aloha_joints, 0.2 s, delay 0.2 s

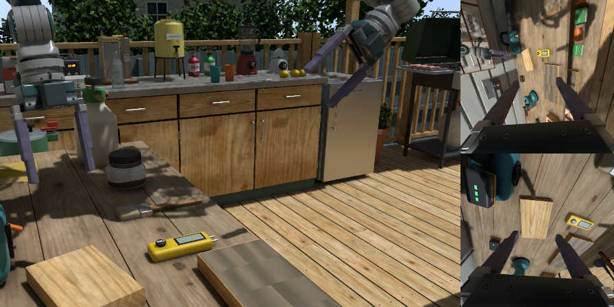R joints -7 49 -12 80 54 -53 -16, 279 -378 194, 25 7 -97, -25 97 1, 80. L joints 28 41 -46 79 100 -65 7, 321 98 307, -3 -76 -65, -1 65 -76, 80. Torso joints 960. Camera 1005 -447 431, -85 43 -29, 45 89 1
[0.491, 0.715, -0.801, 1.378, 1.750, -1.138, 0.123, 1.00, -0.122, 0.849, -0.214, 1.393, 0.951, -0.924, -0.287, 1.00, 0.960]

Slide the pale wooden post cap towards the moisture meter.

[0.463, 0.687, -0.787, 1.350, 1.780, -1.126, 0.073, 1.00, -0.139, 0.860, -0.198, 1.372, 0.996, -0.892, -0.342, 1.00, 0.960]
